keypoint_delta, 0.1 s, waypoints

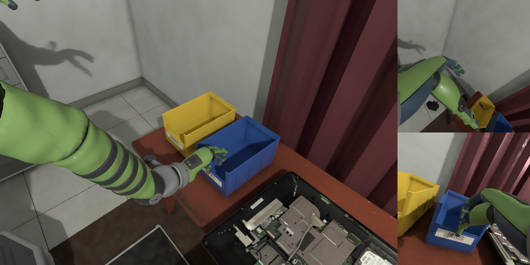R 33 580 476, 40 80 44, 71 -58 41, 26, tips 15 21 147, 23 62 144, 6 62 144. L -407 146 622, 81 58 10, 17 -6 -98, 118, tips 15 27 141, 23 -110 144, 6 -110 144. Camera 669, -1 68 73, 100 1 0

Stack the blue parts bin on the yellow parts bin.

R503561503507494503495504496t500506500i500496499m500498499 L500500500500499500500499500
